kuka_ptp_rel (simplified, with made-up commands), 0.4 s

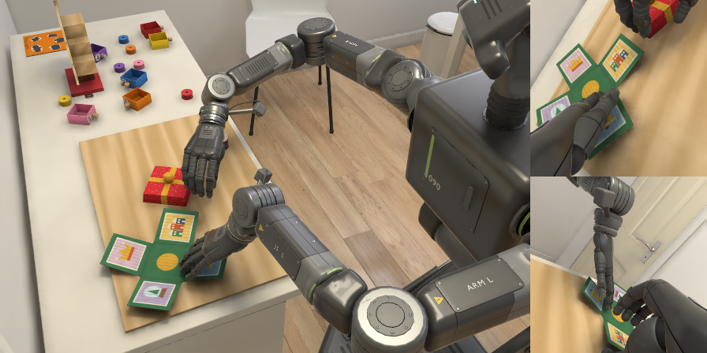R joints 49 80 -50 102 139 -43 -69, 470 -301 885, 23 39 -89, 45 77 45, 44, tips 14 18 124, 21 76 125, 4 77 125, -12 77 122, -28 79 110. L joints 91 3 -91 83 68 -71 50, 476 -126 825, -22 11 -97, -81 54 24, 29, tips 56 -104 74, 27 -143 97, 3 -154 101, -17 -145 97, -40 -121 88. Torso joints 215. Base. Camera 656 468 1664, -28 -67 -69, -93 37 1

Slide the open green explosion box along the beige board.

R: PTP_REL {A1 -0.45, A2 -0.45, A3 0.16, A4 -0.76, A5 1.00, A6 -0.55, A7 -1.37}
R: GRIP(43.6)
L: PTP_REL {A1 0.31, A2 0.92, A3 -1.40, A4 8.91, A5 -2.10, A6 -1.82, A7 8.27}
L: GRIP(27.3)
L: SET_thumb({thumb_x 0.4, thumb_y 0.0, thumb_z 1.0})
L: SET_middle({middle_x 1.5, middle_y 1.8, middle_z 2.0})
SET_torso({t1 0.8})
